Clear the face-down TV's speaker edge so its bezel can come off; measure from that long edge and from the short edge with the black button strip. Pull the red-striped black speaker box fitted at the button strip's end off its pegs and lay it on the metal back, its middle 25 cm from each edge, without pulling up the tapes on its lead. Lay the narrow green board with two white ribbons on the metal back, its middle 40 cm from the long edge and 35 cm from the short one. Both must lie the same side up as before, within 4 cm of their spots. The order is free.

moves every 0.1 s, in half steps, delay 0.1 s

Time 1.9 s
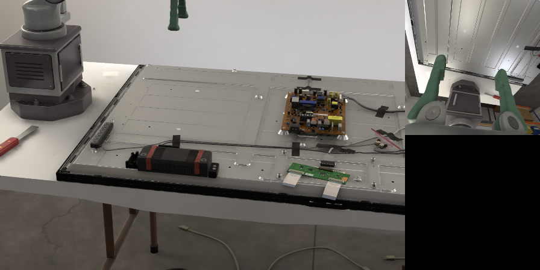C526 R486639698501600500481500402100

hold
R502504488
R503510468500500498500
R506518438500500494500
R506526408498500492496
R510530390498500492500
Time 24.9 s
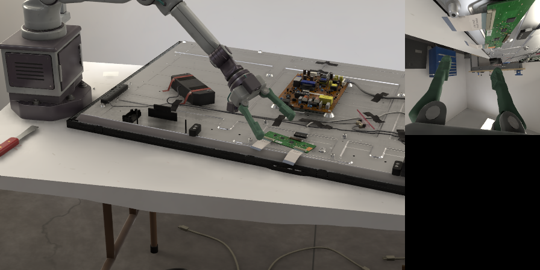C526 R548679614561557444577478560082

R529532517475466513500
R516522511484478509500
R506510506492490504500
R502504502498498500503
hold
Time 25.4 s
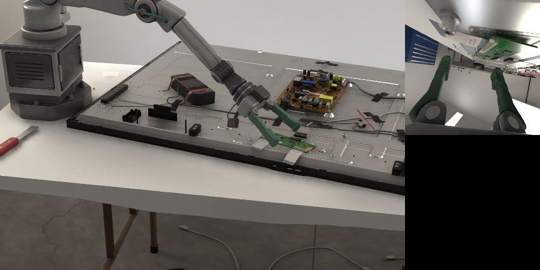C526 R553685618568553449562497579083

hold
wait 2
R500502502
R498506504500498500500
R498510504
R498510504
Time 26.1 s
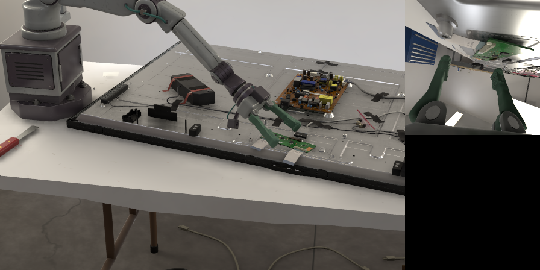C526 R553686618568552449561496579085

R498510506
R498512506502500502500
R500512504
R500510502
R500508502
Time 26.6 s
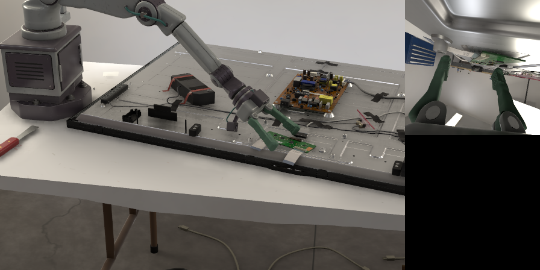C526 R552689619568553450561496579085

R500510502
R500510500
R500508500
R500504498
R500506500
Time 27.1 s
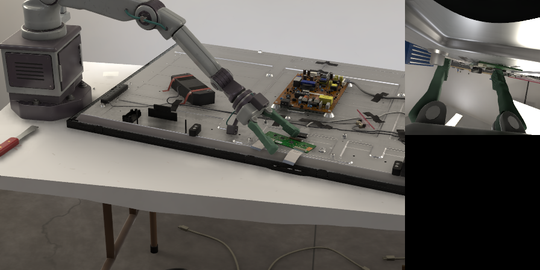C526 R552691619568553450561496579085

R500506500
R500500500
hold
hold
hold
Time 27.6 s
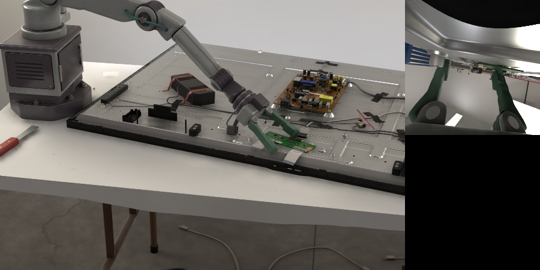C526 R552691619568553450561496579085

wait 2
R498500498498500500493
R498500494498500500486
R498500492
R498500490500500500489
R498500492
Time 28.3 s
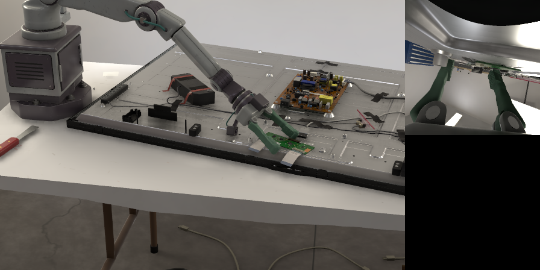C526 R552691618568553450561497579069

R498502492500500500494
R498500492
R496500490498500500493
R498500492
R498502492500500500493
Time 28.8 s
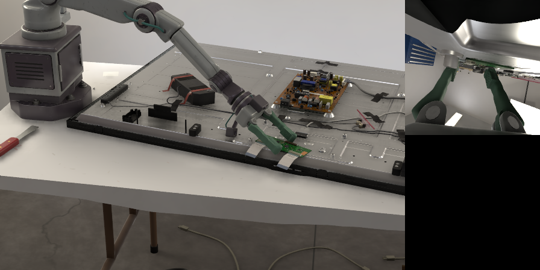C526 R552691616569553450561497579053

R498500492
R498500492
hold
hold
R500500500
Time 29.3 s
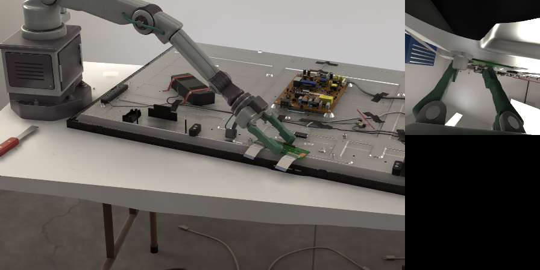C526 R551691615569553450561497579046

R500500500500500500496
hold
hold
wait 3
R500496500
R500490500
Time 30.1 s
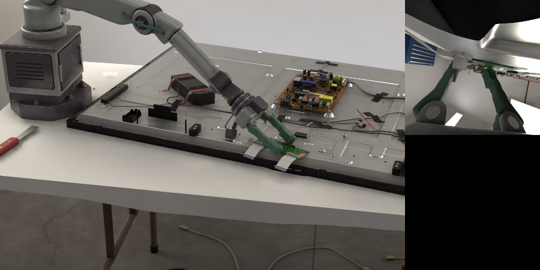C526 R551691615569553450561496579045

R500480500
R500474500
R500470500
R498474500
R498484500
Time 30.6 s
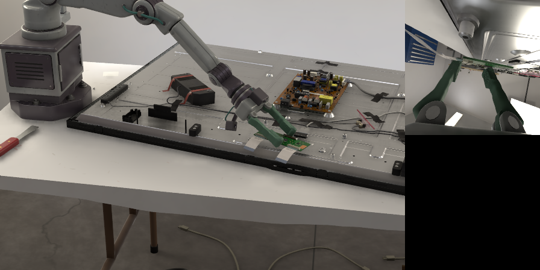C526 R551684615569553450561497579044

R500494500
hold
hold
R495498516
R489496536
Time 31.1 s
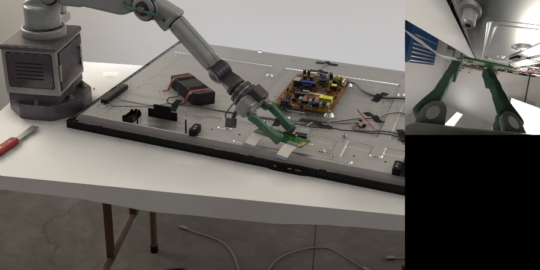C526 R551683615568553450561497579044

R482492559
R475492575
R472490591
R468488601
R468490605
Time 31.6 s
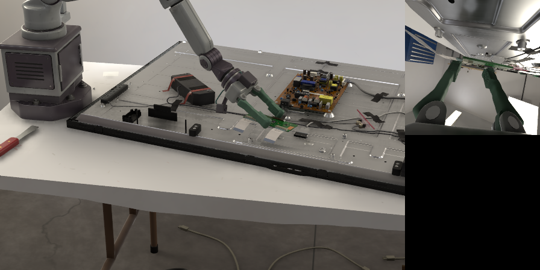C526 R544681638569553450561497579045

R470492607
R474492609
R476494609
R480498609500498502500
R484500611500494502500
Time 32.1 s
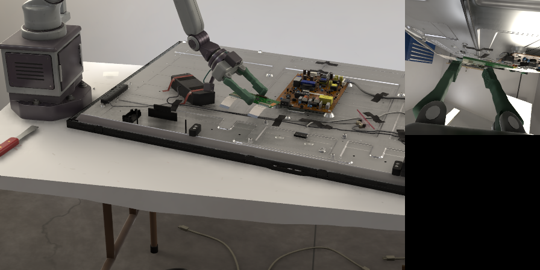C526 R538679664569553450561497579044

R489502613500494502500
R493504612498494502500
R495504612498492500500
R495506612500492500500
R497504612500492502500
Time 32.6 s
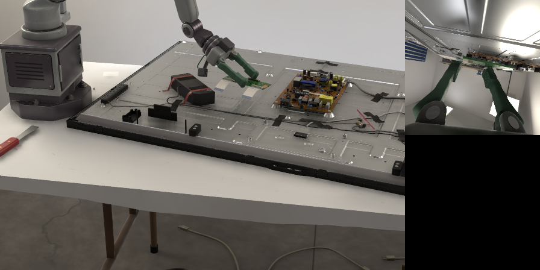C526 R535679698572553454555498584044

R496504610500492502500
R496508598500494500500
R497514582498494500500
R498526556
R499538528
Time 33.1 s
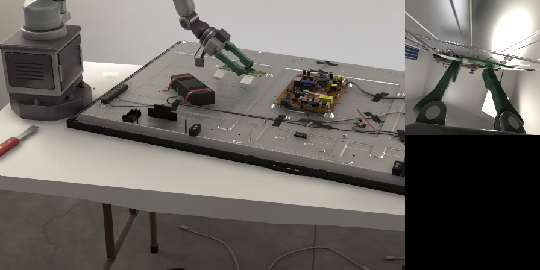C526 R534683722574553457550500586044

R500536510
R502526502
R500518500
R500514500
R500508500
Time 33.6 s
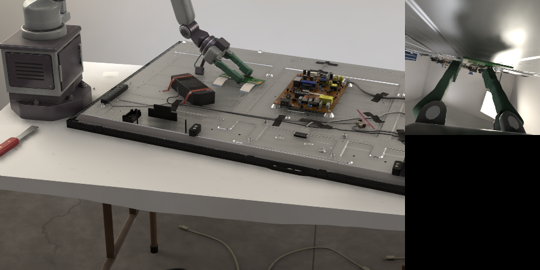C526 R534690724574553458550500586044

hold
hold
R500502500
R500504500500500500512
hold
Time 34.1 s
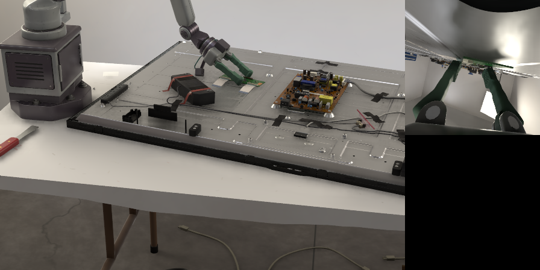C526 R534690724574553458550499587046

R500504498
hold
R500502498
R500490498500498502500
R498472496
R498450488502504500500
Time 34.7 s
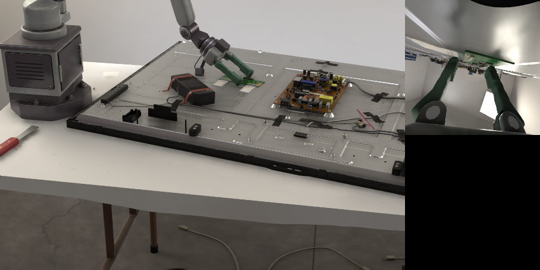C526 R534690724574553458550500587057

R493438474506514500500
R479450437512534502500
R466472399518550501500
R453486386522560501500
R443492388522564501497
